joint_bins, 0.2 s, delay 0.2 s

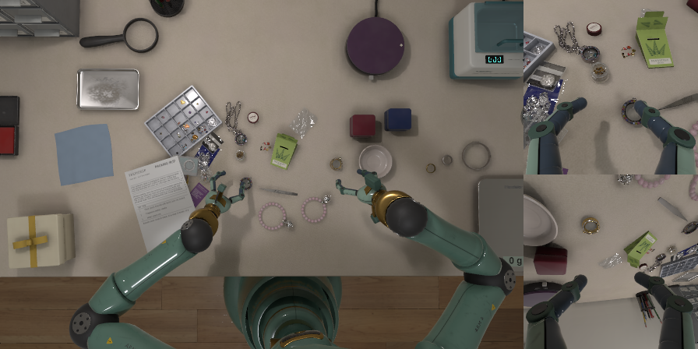R joints 62 47 -47 124 -117 83 130, 424 -94 126, 42 36 -83, -42 89 17, 40, tips 0 -26 97, 0 25 97. L joints 43 68 -55 127 37 -44 127, 421 157 47, 66 -38 -65, -49 -87 0, 40, tips 0 25 96, 0 -25 97. Torso joints 264. Camera 399 98 924, 4 -1 -100, 0 -100 1

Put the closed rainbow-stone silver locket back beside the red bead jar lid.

127 130 129 128 129 126 125 124 128 128 128 128 128 128 127 128 128 128 126 129 128 122 128 128 128 128 128 128 128
